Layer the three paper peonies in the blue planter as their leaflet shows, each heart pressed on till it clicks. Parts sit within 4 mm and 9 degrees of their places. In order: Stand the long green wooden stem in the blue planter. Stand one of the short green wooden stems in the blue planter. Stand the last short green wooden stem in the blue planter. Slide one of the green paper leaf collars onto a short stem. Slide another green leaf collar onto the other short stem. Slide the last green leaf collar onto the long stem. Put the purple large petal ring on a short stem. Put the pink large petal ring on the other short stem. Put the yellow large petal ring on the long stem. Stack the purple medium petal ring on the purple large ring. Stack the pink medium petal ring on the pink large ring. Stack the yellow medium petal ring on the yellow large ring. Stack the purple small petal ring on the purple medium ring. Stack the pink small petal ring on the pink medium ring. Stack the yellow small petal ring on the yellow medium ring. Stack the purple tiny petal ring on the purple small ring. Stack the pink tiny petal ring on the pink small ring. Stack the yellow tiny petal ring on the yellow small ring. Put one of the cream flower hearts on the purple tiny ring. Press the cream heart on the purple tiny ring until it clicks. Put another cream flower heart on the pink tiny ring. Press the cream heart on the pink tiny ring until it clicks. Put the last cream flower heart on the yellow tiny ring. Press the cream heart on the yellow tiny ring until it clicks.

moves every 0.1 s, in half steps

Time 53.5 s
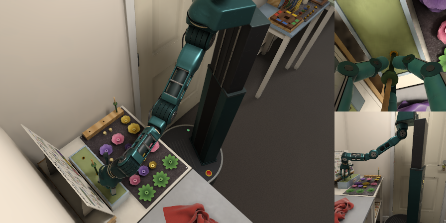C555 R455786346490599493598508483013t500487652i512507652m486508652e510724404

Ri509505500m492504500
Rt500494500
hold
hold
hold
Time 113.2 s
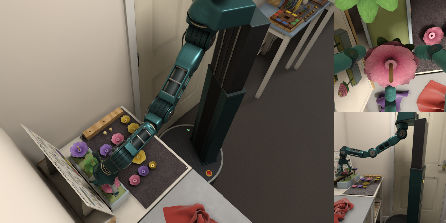C555 R455774346500600499600500509078t500453652i541524652m459524652e507721404

hold
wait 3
R503474507t500499500i501501500m499501500
R509452518502498500500
R524460547502494500500
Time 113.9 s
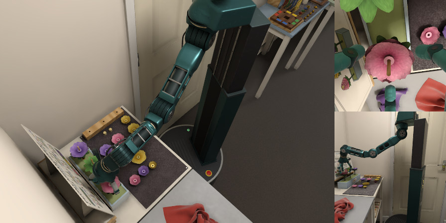C555 R456770346500600499600500509080t500452652i542524652m458524652e508722404

R540484576500492500500
R545516593500492498500
R545540593502492498500
R543558589502492498500
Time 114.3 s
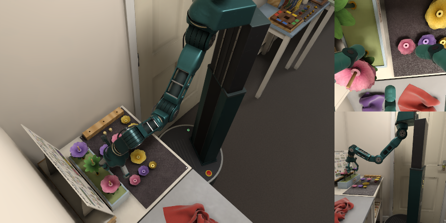C555 R465770364499600500599501515081t500451652i542524652m458524652e515739418

R542564582502492498500
R539568578502492500500
R539572578500492500500
R538574576500492498500
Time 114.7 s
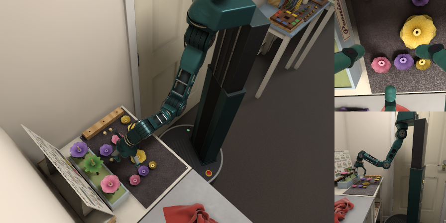C555 R473784381499600500598501521081t500451652i542524652m458524652e525752436

R536576571500492498500
R527570555502494500500
R518562538502494500500
R509538518
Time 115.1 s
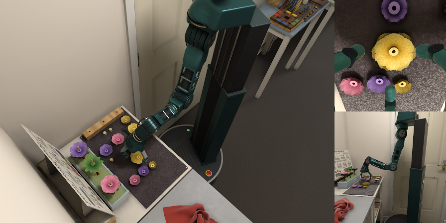C555 R479799393500600501597500526081t500451652i542524652m458524652e534757450

R505516507
R500502500
hold
hold
hold
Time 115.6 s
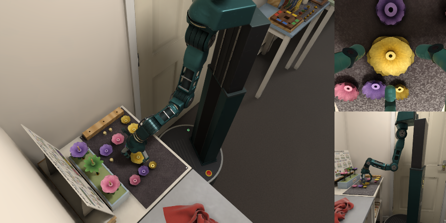C555 R480801394500600501596500527081t500451652i542524652m458524652e535757451

R502516500498500500500
R502532500
R502536500
R500528500
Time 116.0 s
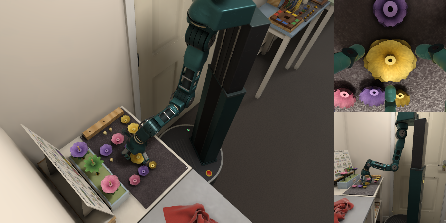C555 R480806394500600500596500527081t500451652i542524652m458524652e536758452

R500516500
hold
hold
hold
Rt500505500i496498500m504498500
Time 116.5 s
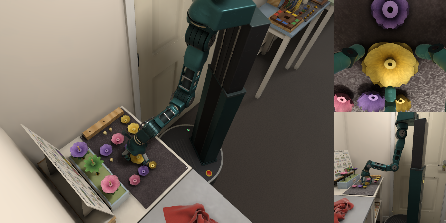C555 R480808394500600500596500527081t500451652i542524652m458524652e536758452

hold
Rt500505500i496498500m504498500
Rt500505500i496498500m504498500
Ri496498500m504498500
Rt500502500
Rt500505499i492496499m508496499
Rt500508498i490494498m510494498
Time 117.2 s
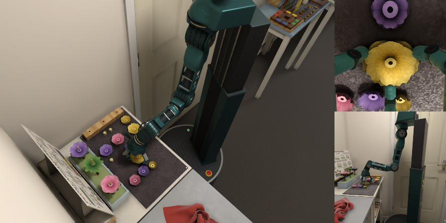C555 R480808394500600500596500527070t500457652i538522652m462522652e536758452

R496486497500502500500
R492458497
R481432491500504500500
R465416482500508500500
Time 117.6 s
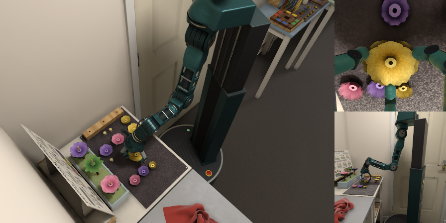C555 R477798393500600500597500524069t500458652i538522652m463522652e534757450

R450408471500510500500
R442408470500510500500
R441410467500510500500
R443412468500510500500
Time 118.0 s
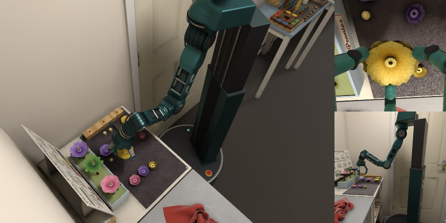C555 R465779386500600499599500517069t500458652i538522652m463522652e522751437

R443410468502510500500
R441412467502510500500
R437414465500510500500
R435418462500510500500
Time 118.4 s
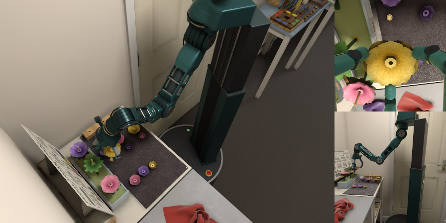C555 R454762380500600500599500511069t500458652i538522652m463522652e509740424

R433424454500512500500
R428438445500512500500
R434464446500510502500
R447494452498506502500
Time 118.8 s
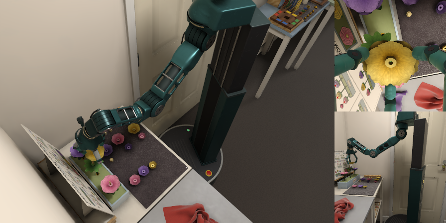C555 R440750369500600500600500502069t500458652i538522652m463522652e497722413

R467510466498504502500
R485508483
hold
hold
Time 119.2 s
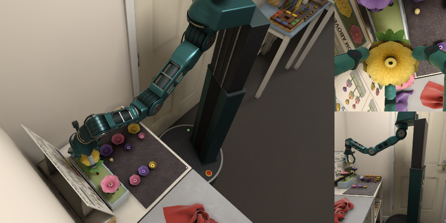C555 R435751365500600500600500501069t500458652i538522652m463522652e495717410

hold
R502504500
R502508498
R502510498
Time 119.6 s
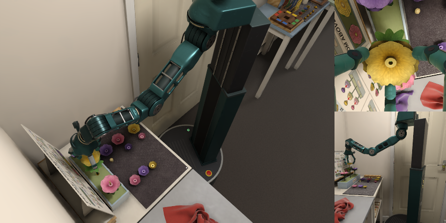C555 R436752365500600499600500501069t500458652i538522652m463522652e495718410

R500510500
R500508500
hold
hold
hold
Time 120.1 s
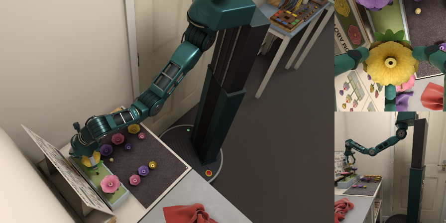C555 R436753365500600499600500501069t500458652i538522652m463522652e495718411

R500512500
R500526502
R500538502
R500540500
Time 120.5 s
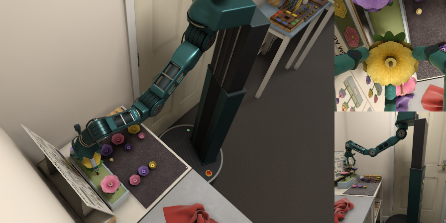C555 R436757365500600500600500501069t500458652i538522652m463522652e496720412

R500536500
R500526500
hold
hold
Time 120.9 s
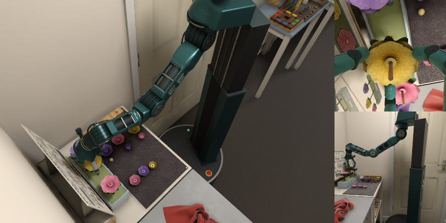C555 R436764365500600500600500501069t500458652i538522652m463522652e497722412

R500500500
hold
Rt500505499i492496498m507497498
Rt500502500i497499500m503499500
Rt500499500i501500500m499500500
Rt500499500i501501500m499501500
Rt500498500i502501500m498501500
Rt500498500i502501500m498501500
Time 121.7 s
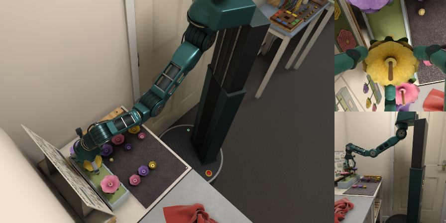C555 R436764365500600499600500501073t500456652i539523652m461523652e497722412

Rt500494500i505503500m496503500
Rt500493500i505503500m495503500
hold
hold
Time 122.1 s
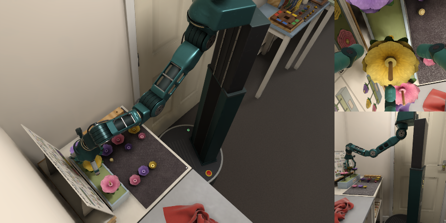C555 R436764365500600499600500501086t500449652i544526652m456525652e497722412

hold
hold
R504474511500504500500t500505500i496497500m504497500
R510452524500506500500
R523456557500512500500t500505500
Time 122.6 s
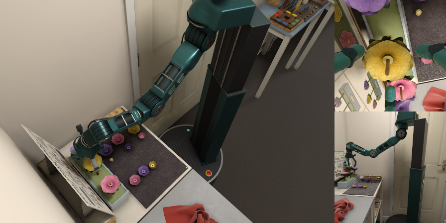C555 R437759367499600499600501498080t500452652i542524652m458524652e497723413

R536480587500518498500t500505500i496498500m504498500
R535510602500520498500i495497500m505497500
R528538598502520498500t500502500i498499500m502499500
R514568582502520498500t500503500i497498500m503498500
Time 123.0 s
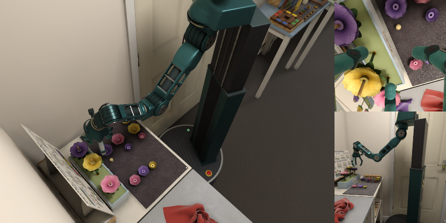C555 R443759386499600499599501485070t500456652i538522653m463522652e502735423

R501590563502520498500t500501500i499500500m499500500
R490602547502520498500t500499500
R485606538502520498500t500499500i501500500
R482608531500520500500
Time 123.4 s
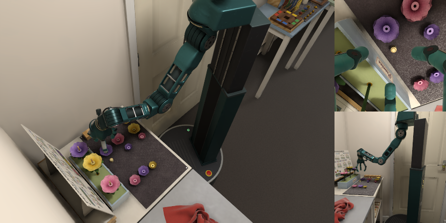C555 R443777396500600500596500472070t500457652i537521653m462522652e507743432

R483606528500520500500
R484592522500516500500
R487572514500512502500
R493540505
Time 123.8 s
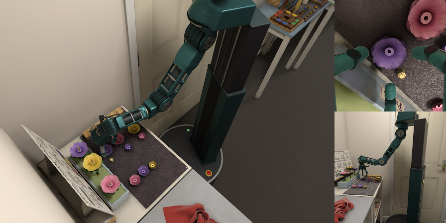C555 R439799402501600500591499459070t500457652i537522653m462522652e507744435

R498514502500502502500
hold
hold
R500512498
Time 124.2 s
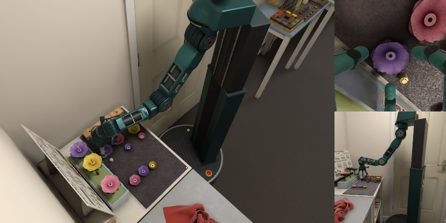C555 R439801402500600500591500458070t500457652i537522653m462522652e507744435

R500526498
R502532500
R500526500
R502516500
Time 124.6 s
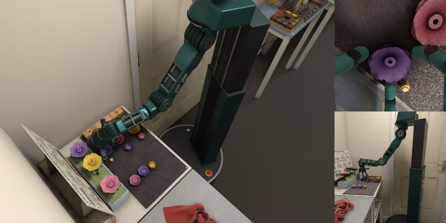C555 R439806402500600500591500458070t500457652i537522653m462522652e507744435

hold
hold
hold
Rt500505500i496497500m504498500
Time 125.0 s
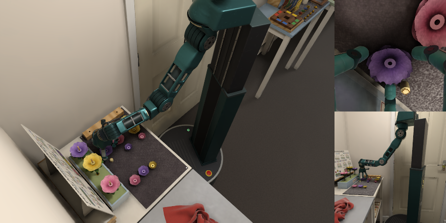C555 R439807402500600500591500458070t500457652i537522653m462522652e507744435

hold
Rt500505500i496497500m504498500
Rt500505500i495497500m504497500
Rt500504500m504497500
Rt500501500i499500500m501500500
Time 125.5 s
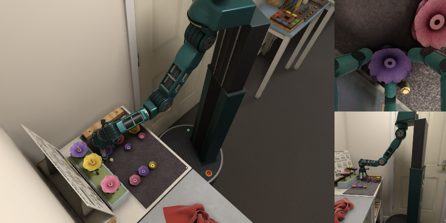C555 R439807402500600500591500458059t500463653i532519653m467519653e507744435

Rt500503499i495497499m505497499
Rt500507498i491495497m509495497
R498486500t500508498i489494497m510494497
R498462500
R496436497500498500500t500508498i491495497
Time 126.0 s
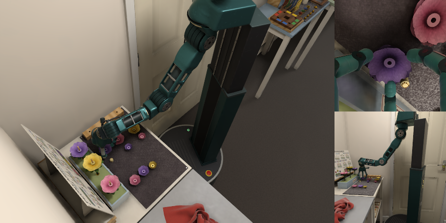C555 R439802402500600500591500459056t500464652i531518652m468518652e507744435

R493416495502494500500
R487402492500492500500
R484400487500492500500
R478402484500492500500
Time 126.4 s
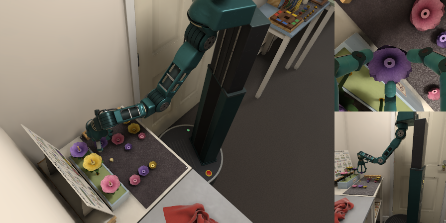C555 R436784400499600500593501463056t500464652i531518652m468518652e504742433

R475404481500492498500
R469406478500492498500
R462412471500492500500
R450428463500492500500
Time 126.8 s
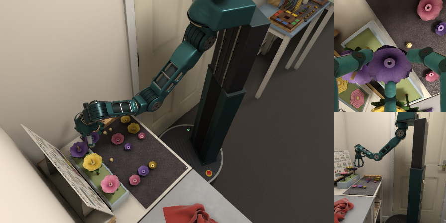C555 R429763394500600500595500469056t500464652i531518652m468518652e495732427

R435452452500492500500
R433478452500492500500
R446502460500494500500
R466512474500496502500
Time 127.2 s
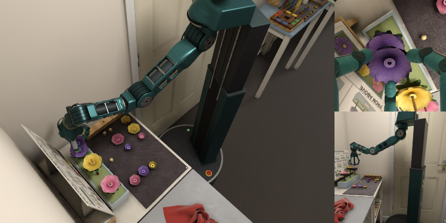C555 R416759385501600501597499474056t500464652i531518652m468518652e485716420

R486510489
hold
Ri492494498m508494498
Ri492494498m508494498
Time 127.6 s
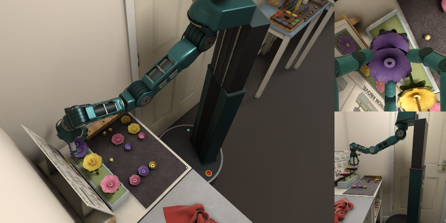C555 R415760385500600500597500475056t500464652i531518652m468518652e484714419

R500502500i492494498m508494498
R502506500i492494498m508494498
R504510503i492494498m508494498
R504512503i492494498m508494498
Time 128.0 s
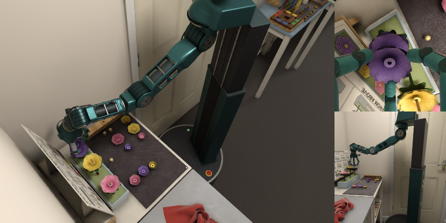C555 R416762385500600500597501475056t500464652i531518653m468518652e485715419

R500508500i492494497m507494498
Ri492494497m507494498
Ri492494497m507494498
R500500500i493494498m507493498
Ri493494498m507493498
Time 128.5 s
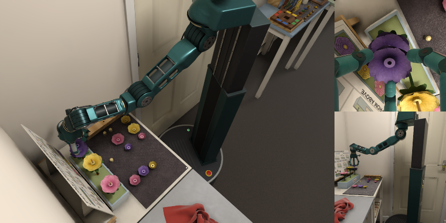C555 R416762385499600500597501475056t500464652i531518652m468518652e485716419

R502510500i493494498m507493498
R502526500i492493498m507493498
R500538500i492493498m507493498
R500538500i492493497m507493498
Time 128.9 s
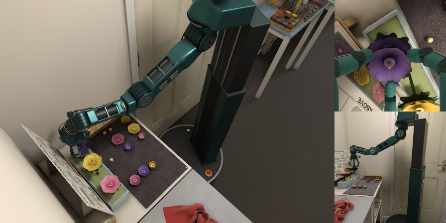C555 R416768385500600500597500475056t500464652i531518653m468518652e486716420

R500528502i493493497m507493498
Ri493493497m507493498
R500502500i493493497m507493497
Ri493493498m507493498
Ri493493498m507493498
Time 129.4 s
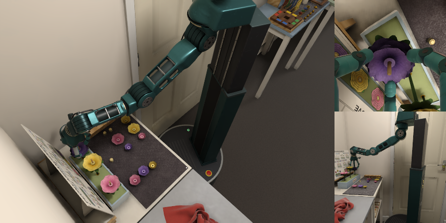C555 R416771385500600500597500475056t500464652i531518652m468518652e486717420

Rt500507498i494494498m506494498
Rt500503499i497497499m503497499
Rt500499500i500500499m499500500
Rt500499500i501501500
Rt500498500i501501500m499501500
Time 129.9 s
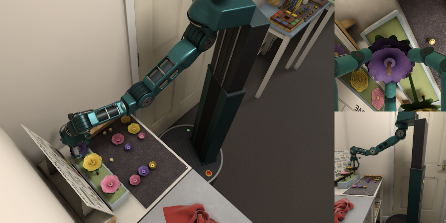C555 R416771385499600500597501475059t500462652i532519652m467519652e486717420

Rt500498500i502501500m498501500
Rt500496500i503502500m497502500
Ri503502500
hold
hold
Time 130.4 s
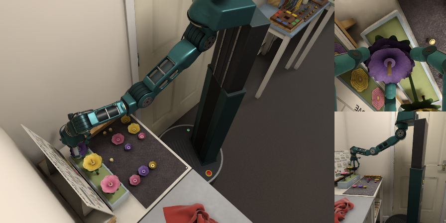C555 R416771385499600500597501475066t500458652i535520652m464521652e486717420

hold
hold
R508482510t500499500i502501500m499501500
R519466522500498500500
R541472544500496500500t500499500
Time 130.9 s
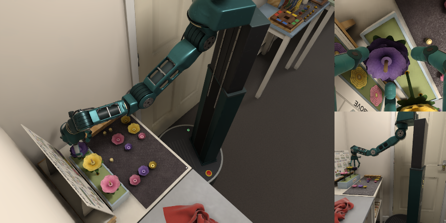C555 R418767387499600500597501475069t500457652i537521652m463521652e487720421

R560490561500492498500
R571514569500492498500
R571532569500492498500
R566552564500492498500
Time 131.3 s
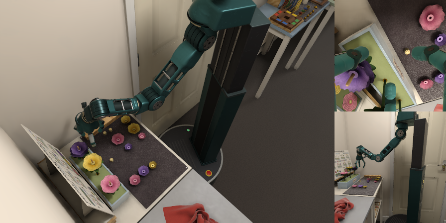C555 R431768400499600500598501480069t500457652i537521652m463521652e498738432

R559566557500492498500
R554576550500492498500
R551582545502490498500
R549584543500492498500
